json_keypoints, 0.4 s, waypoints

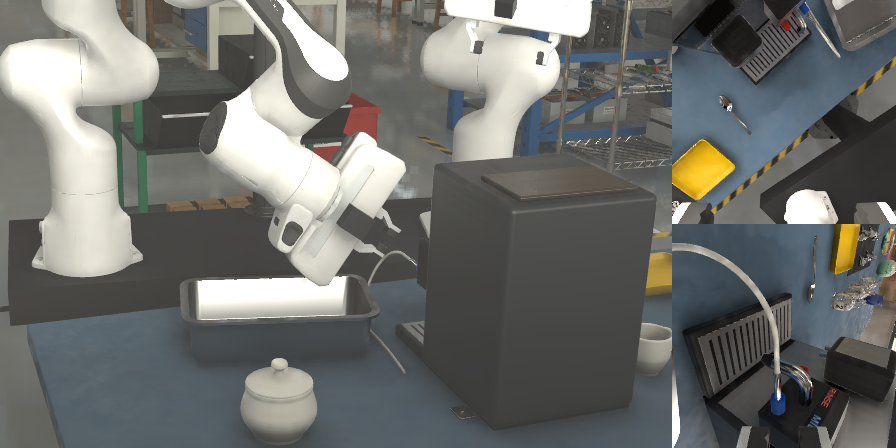R 558 11 153, 5 82 -57, -6 57 82, 16. L 475 212 391, 2 -12 -99, -57 -82 9, 80. Camera 1919 -439 652, -91 26 -32, 26 96 3
{"right": {"points": [551.5, -87.1, 221.4, 558.6, 1.0, 138.2, 556.5, 21.6, 167.6]}, "left": {"points": [472.3, 226.5, 509.6, 446.5, 170.9, 395.0, 503.7, 252.4, 386.2]}}

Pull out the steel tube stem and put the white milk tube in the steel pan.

{"right": {"points": [553.7, -50.5, 183.9, 560.8, 40.5, 103.9, 559.0, 60.1, 134.1]}, "left": {"points": [472.3, 226.4, 509.6, 446.5, 170.8, 395.0, 503.7, 252.3, 386.2]}}
